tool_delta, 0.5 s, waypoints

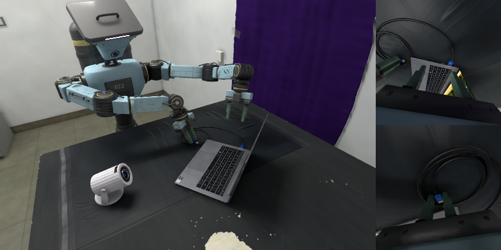R -13 615 854, 34 93 -16, 58 -7 81, 22. L 193 506 862, -17 94 -31, 88 0 -48, 60. Camera 634, -3 53 85, 100 6 0

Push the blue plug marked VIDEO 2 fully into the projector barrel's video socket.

R501500502500500500490 L500500500
